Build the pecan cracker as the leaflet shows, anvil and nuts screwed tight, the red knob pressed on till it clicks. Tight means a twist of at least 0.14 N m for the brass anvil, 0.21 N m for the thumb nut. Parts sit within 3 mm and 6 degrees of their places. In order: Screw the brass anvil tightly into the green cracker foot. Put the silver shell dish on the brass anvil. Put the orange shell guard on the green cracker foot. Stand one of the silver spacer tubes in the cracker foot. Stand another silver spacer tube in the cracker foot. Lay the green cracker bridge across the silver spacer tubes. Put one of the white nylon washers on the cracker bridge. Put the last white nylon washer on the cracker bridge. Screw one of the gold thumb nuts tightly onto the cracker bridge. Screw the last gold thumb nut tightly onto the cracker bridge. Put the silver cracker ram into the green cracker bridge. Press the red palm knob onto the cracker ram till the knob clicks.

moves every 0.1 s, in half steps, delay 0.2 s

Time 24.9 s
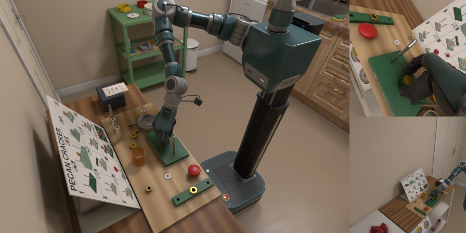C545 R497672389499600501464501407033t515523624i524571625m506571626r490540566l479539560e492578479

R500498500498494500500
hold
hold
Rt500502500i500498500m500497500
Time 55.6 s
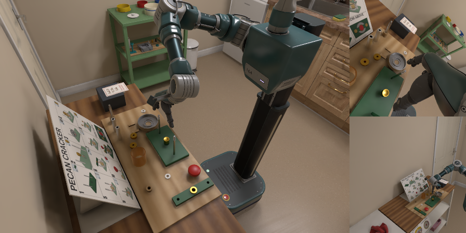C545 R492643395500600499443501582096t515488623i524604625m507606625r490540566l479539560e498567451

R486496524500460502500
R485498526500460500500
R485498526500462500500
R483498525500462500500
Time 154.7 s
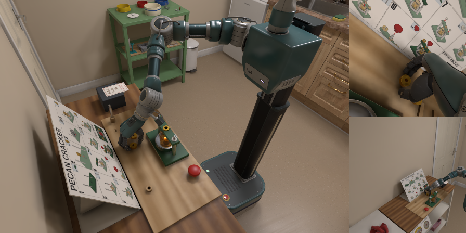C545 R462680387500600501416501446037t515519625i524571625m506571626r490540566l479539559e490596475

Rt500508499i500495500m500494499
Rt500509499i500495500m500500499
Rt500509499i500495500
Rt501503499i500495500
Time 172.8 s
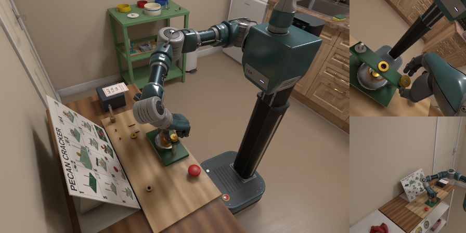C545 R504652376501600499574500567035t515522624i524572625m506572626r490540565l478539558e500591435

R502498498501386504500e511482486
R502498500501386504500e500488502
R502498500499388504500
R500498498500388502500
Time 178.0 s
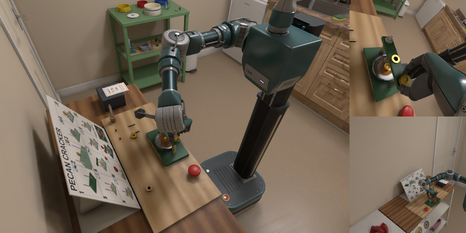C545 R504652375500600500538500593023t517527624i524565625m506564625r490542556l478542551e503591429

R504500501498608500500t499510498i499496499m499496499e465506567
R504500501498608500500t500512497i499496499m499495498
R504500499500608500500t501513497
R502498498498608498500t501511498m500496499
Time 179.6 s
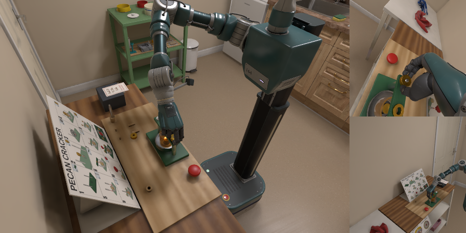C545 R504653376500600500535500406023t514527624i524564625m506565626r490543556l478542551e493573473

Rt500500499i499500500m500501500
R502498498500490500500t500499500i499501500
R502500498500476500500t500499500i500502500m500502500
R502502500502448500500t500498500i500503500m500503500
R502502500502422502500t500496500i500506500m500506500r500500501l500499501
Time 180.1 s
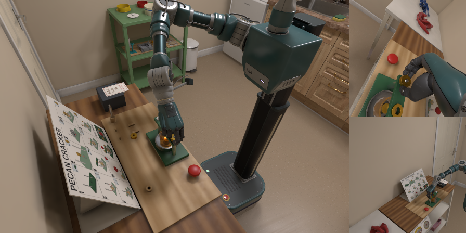C545 R505652375500600500540499408026t514525624i523565626m506566626r490543556l478542551e493574473

R502502500502402500500t500497500m500505499r500498503l500498503
R504500499502392500500m500503499r500497504l501498505
R504500499502388500500r500498506l501497504
R504500499500386500500t501500500r500499504l501499505
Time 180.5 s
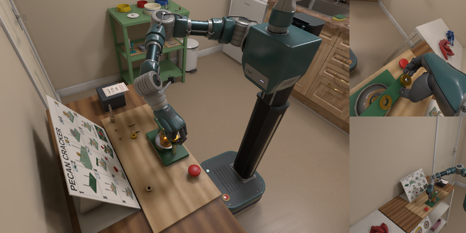C545 R504653376500600500584500445035t514522624i523571626m506572626r490542558l478541553e491586467

R504500499502386500500
R504500499502388502500r500500502
R504500499501388504500r500500502l500500502
R504500501501388504500r500500502
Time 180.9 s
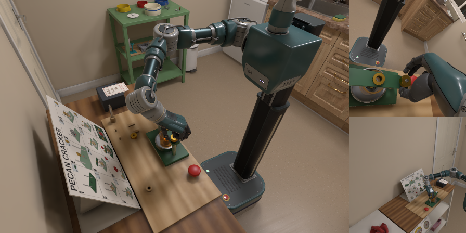C545 R504652375501600499597499523036t515521624i523571626m506572625r490540563l479539558e494592447

R502498500501386504500r500500502e532498437
R502498500501386504500
R502500498501388504500
R500500500501388504500
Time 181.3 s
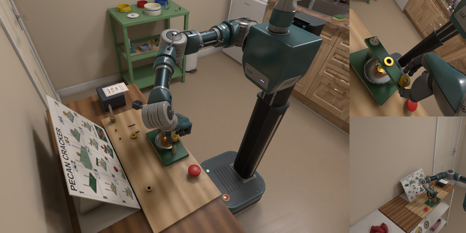C545 R504652375501600499550500586036t515521624i523571626m506572625r490540565l478539560e501591432

R500498498501388504500e504476499
R502498498502388502500
R502498498500388502500e496450520
R502496500500388502500
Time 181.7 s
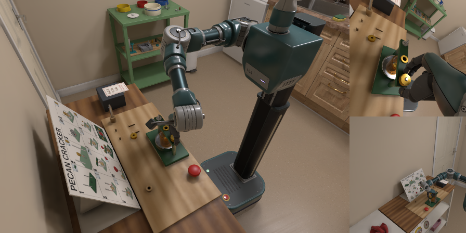C545 R504653375501600500463500593036t515521624i523571626m506572625r490540566l478539560e503586430

R502498500500388502500e488448543
R502500500502388502500e479466557
R502498500502388502500
R504498501500390500500
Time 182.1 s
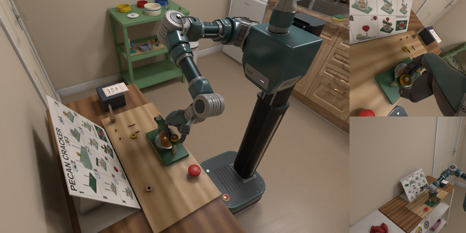C545 R504653375500600500411500546036t515521624i523571626m506572625r490540566l478539560e502577435

R502498500500390500500
R502498500500388502500
R502498500500388502500
R502498500500390500500
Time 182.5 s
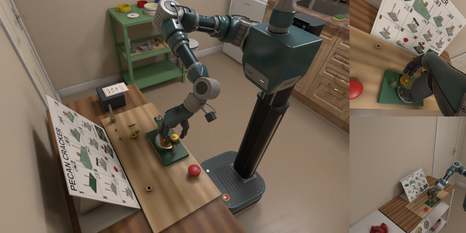C545 R504653375500600501409500458036t515521624i523571626m506572625r490540566l478539560e495572456

R502500500500400500500
R500500500498412500500
R500500498498424498500
R500498498498442498500
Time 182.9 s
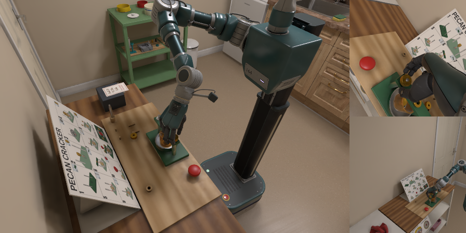C545 R505653376499600501454501411036t515521624i523571626m506572625r490540566l479539560e493572469

R501498496498462500500
R500500498500482500500
R500500500500494500500e502494498
Re502494498
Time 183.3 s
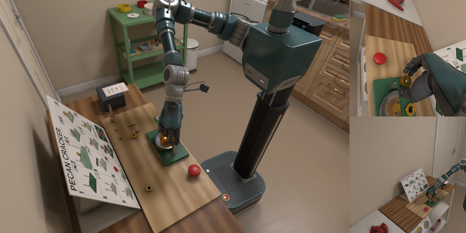C545 R505653375500600500490500401036t515521624i523571626m506572625r490540566l478539560e494571474

hold
Rt500504500i500496500m500497500
Rt500505500i500494500m500495500
Rt500505500
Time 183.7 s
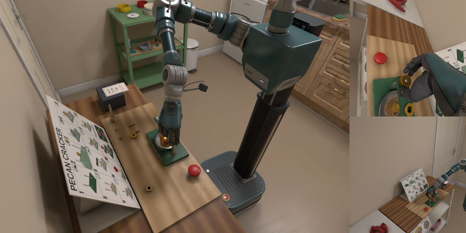C545 R504652376500600500491500400035t515522624i523571626m506572625r490540566l478539560e494570474

R504500499500502500500t500505500i500494500m500495500
Rt499500500i500494500m500495500
Rt500499500i500499500m500498500
Rt501505499i500498499m500499499
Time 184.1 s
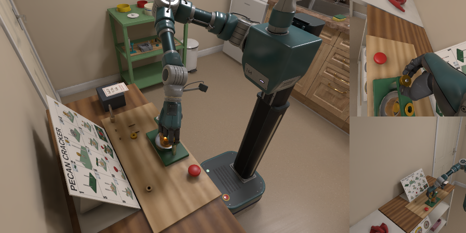C545 R504653376500600500490500401025t515526625i524565626m506567626r490540566l478539560e494570474

R502500500500502500500t501511497i499497498m500498498r500500498l500500498
R504500501500508500500t501514497i499494498m500496498r500500497l501500497e498508502
R504500499502532500500t501512497m500495498e489534504
R502500498502556500500r500500497l501501497e489542496
R502500498500574500500r500500497
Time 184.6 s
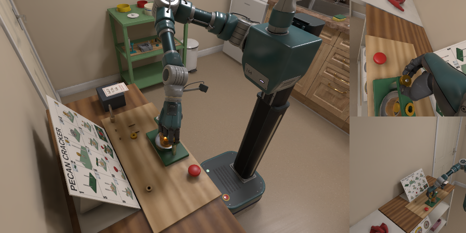C545 R505653376501600500487500401023t515527624i524564625m506566625r490540564l479539558e494570474

R502500498498588500500l500500498
R502500498498602500500r500500497l500500498
R504500499500608500500
R504500499502608500500r500501497l500501498
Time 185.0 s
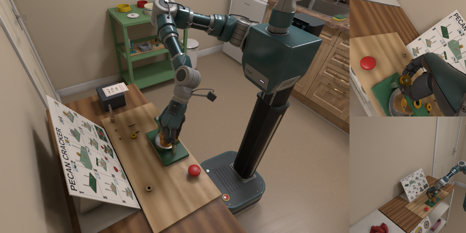C545 R504653376501600500435500424023t515528624i524564625m506566625r490540561l479540555e492577466

R504500499500608500500
R504500499500608498500e525512405
R504500501502608498500t503510497r499501499l500501498
R506500501502608498500e528516422
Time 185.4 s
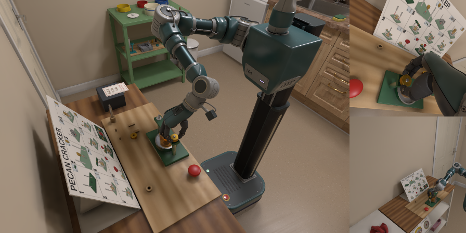C545 R504653375500600499402500482023t514528624i524564625m506566625r490541558l479540553e495578452

R506500501502608498500e536494427
R506500501500608498500t501510498i499493498r500501499
R506500499500608498500e513552462
R506500501500608498500
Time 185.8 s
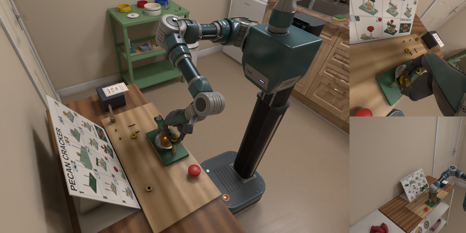C545 R504653375500600500417500556023t516528624i524565626m506566625r490541557l478541551e501580436

R504502503500608498500e510536477
R506502503500606498500
R506500501498606498500e499522496
R506502501498608498500
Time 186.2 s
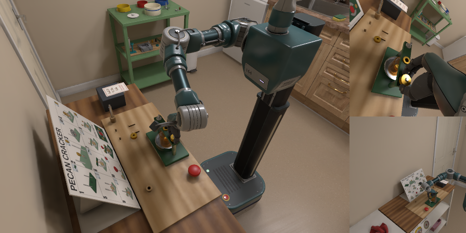C545 R504653375500600500481500598022t517528624i524565625m506565625r490542556l478541551e503588429

R506502503498608500500
R506500503498608500500t498511497m500497499r500501500
R504500501498608498500
R504500501498608498500
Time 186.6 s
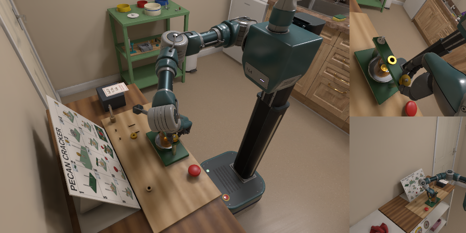C545 R504652375499600501554500584023t517527625i524564625m506564624r490542556l478541551e502592431

R504500499496608499500
R504500499496610499500
R504500499496610499500t502513497i499496499m500498500
R502500498498608500500
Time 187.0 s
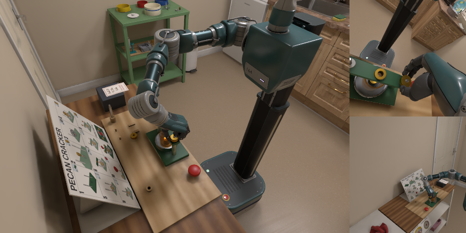C545 R504653376499600501597500522023t514526624i524563625m506565624r490543556l478541551e495595445

R502500498498608500500
R502500498496608499500e497434585
R502498498496602501500t504512497i499495499m500496499e505404564
R502496498496594501500
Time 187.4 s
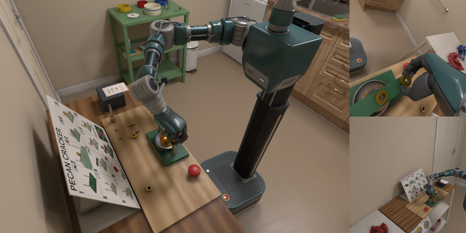C545 R504653376500600502585501448023t513527624i524563625m506565625r490543556l478541551e490594465

R503498496496564499500e513428521
R502498498496528499500
hold
hold
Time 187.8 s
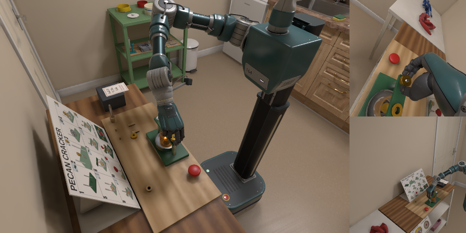C545 R505653376501600501538500407023t514527624i524564626m506566625r490543556l478541551e492575473

Rt502507499i499496499m500498499
R504498499500498502500t500501500i500499500m500499500
R504498499500488502500t500499500i500501500m500501500
R502498498500474500500t500499500i500502500m500502500
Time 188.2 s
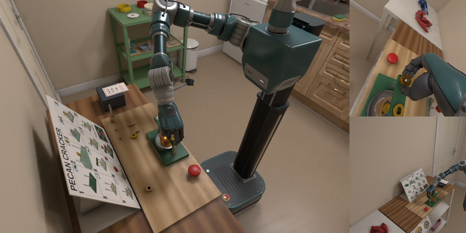C545 R504653376501600500535500406023t515527624i524564626m506566625r490543556l478541551e493574473

R502500500502446500500t500499500i500503500m500503500
R502502500502420500500t500498500i500503500m500503500
R502502498500400500500t500496500i500506500m500504500r500499502l500499501
R502502498500392500500t500497500r500497504l500499503
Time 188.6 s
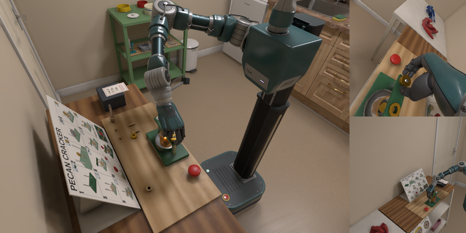C545 R504652376500600500553500415027t515525625i524566626m506568625r490543556l478541551e491580472

R504500499500388500500r500498506l501497504
R506500499502386502500r500499503l501499506
R506500499502386502500r500500502l500500504
R504500499502388502500r500500502l500500503
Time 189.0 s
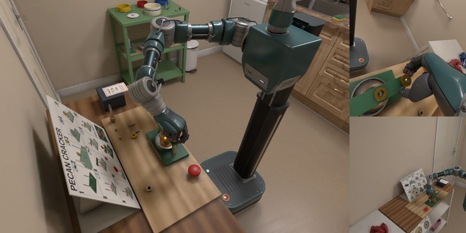C545 R504653376500600499597499475035t515522625i524572626m506572625r490540560l478540554e492591457

R502500500502388502500l500500502
R502500500503388505500r500500502
R502498500503388505500r500500502l501500501
R502498498501388504500r500500502e526490458
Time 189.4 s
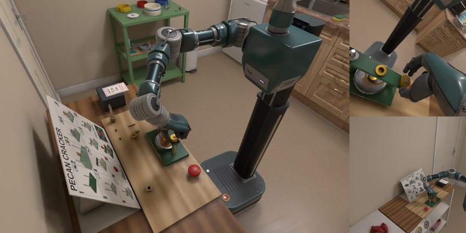C545 R504653376501600499585500553035t515522625i524572626m506572625r490540563l478539558e498592438

R502498498501386504500r500500502
R500500500501386504500
R500498500501386504500e502476500
R502498498500388502500
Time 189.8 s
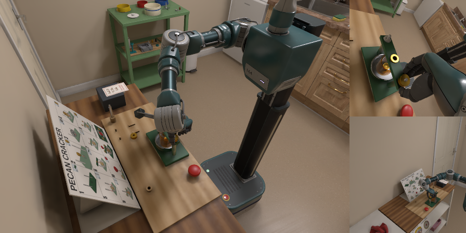C545 R505653375501600499521500598036t515522625i524572626m506572625r490540565l479539559e503590429

R502498498500388502500e496448520
R502498500500388502500
R502498500502388502500e488448543
R502498500502388502500e477470559
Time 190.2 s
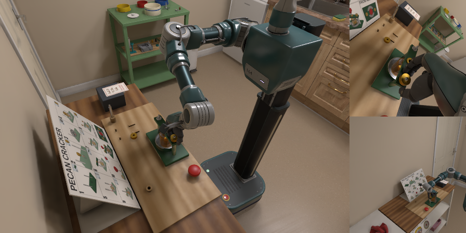C545 R504653375500600500435500576036t515522625i524572626m506572625r490540566l479539559e502579433

R502498500500390502500
R502500500500390500500
R502498500500388500500
R502498500500388500500
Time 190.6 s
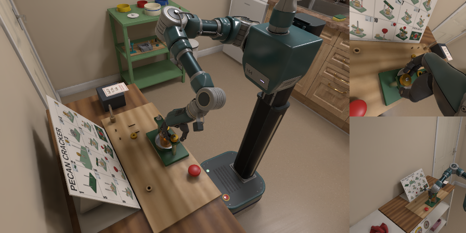C545 R504653375500600500401500516036t515522625i524572626m506572625r490540566l479539559e499574442

R502498500500388502500
R502498500498392502500
R502500500498402500500
R500500500500414500500
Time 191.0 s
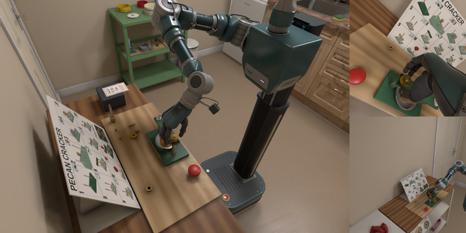C545 R505653376500600501427500431036t515522625i524572626m506572625r490540566l479539559e493573466

R500500498500424500500e505482529
R500498498498444500500
R498498498498464500500
R498500498500482498500
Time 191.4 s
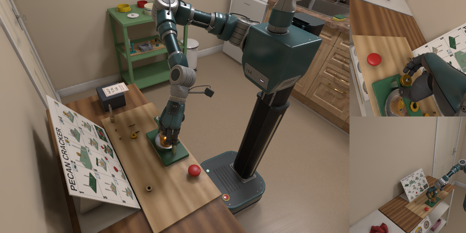C545 R505653376500600501474501403036t515522625i524572626m506572625r490540566l479539559e493571473

hold
R502500498500500500500
hold
hold
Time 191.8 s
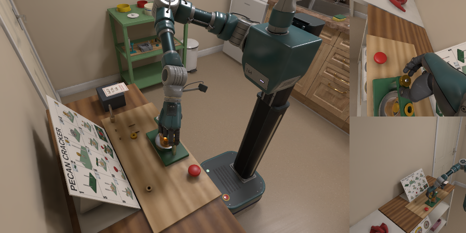C545 R504653375500600500491500400036t515522625i524572626m506572625r490540566l479539559e494570474

Rt500505500i499494500m500496500
R502500500500502500500t500506500i499493500m500495500
Ri500493500m500495500
Rt500505500i500493500m500495500
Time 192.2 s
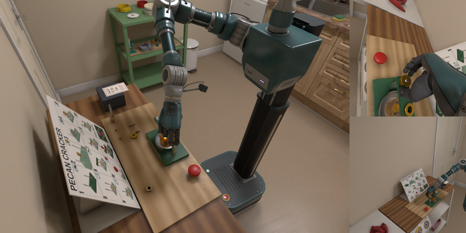C545 R504653376500600500491500400034t515522625i524571626m506571625r490540566l479539559e494570474

R504500499t500500499i500498500m500495500
R504500499500502500500t500502499i500497499m500499499
Rt501507498i499495498m500498498r500500499
R504500501500506500500t501512497i499493498m500497498r500500497l500500497
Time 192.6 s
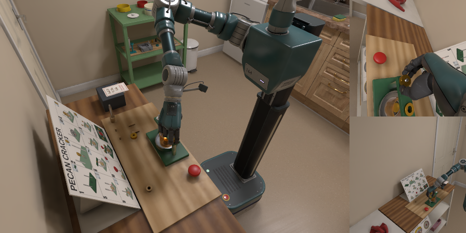C545 R504653376500600500490500401024t515526625i524565627m506566626r490540566l479539559e494570474

R504500501502528500500t501510498i499495499e491528503
R504500499502556500500r500500497e489540496
R502500498500572500500t502510498i499494498m500495498r500500497l501501498
R502500498498586500500t502510498i499492498l501501498
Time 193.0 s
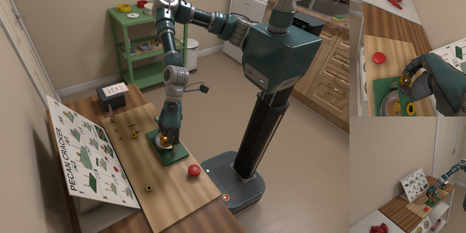C545 R504653376500600500481500402023t514527624i524564626m506566625r490540564l479539557e493572474

R502500498498602500500t503511497m500494498r500500497l501501498
R504500499500610500500r500500497l500500498
R505500497500612500500l500500498
R504500499500612498500r500501497l500500498
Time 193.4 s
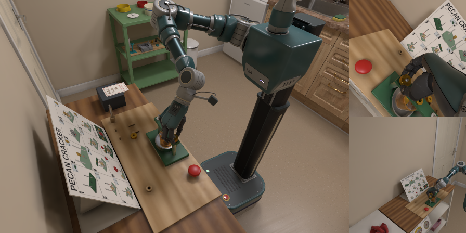C545 R504653376501600500429500430022t514528624i524564626m506566625r490540561l479540555e492577467

R504500499502612498500e526512403
R504500499502612498500
R506500499502612498500r499501499l500501499e531514418
R506500501500612498500e536494425
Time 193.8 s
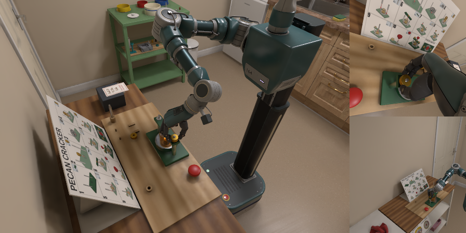C545 R504653376501600499400501503022t515527624i525564626m506565625r490541557l479540552e496579447

R506500499500612498500
R504500499500612498500r500502499l500501499e513556460
R504502501500612498500
R504502503500612498500e508538481
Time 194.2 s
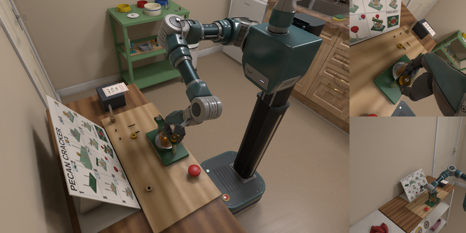C545 R504653375500600499433500574022t515528624i525564626m506565625r490542556l478541551e502580433

R506500501500612498500
R506500501498612498500e497518504
R506500501498606498500t505512498
R504500501498572500500e491504515
